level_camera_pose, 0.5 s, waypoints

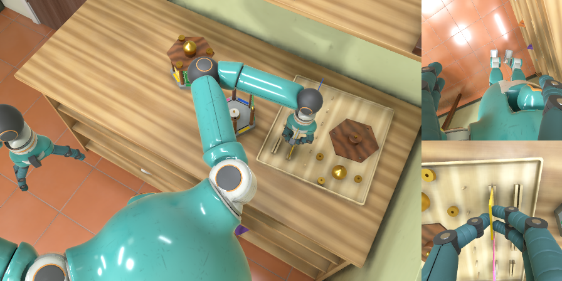R 240 1149 576, 0 100 0, -90 0 43, 0, tips 0 -8 145, 12 7 146, -12 7 146. L -421 881 371, 0 100 0, 88 0 47, 126, tips 0 75 145, 12 -74 147, -12 -74 147. Base. Camera 1257, -3 89 45, 100 3 0
R560787394500600500410500543000t500500500i500500500m500500500 L395720343500600500588500547126t500500500i500500500m500500500 B500500500

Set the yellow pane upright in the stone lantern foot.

R554776397500600501414500552000t500521487i500482491m500484492
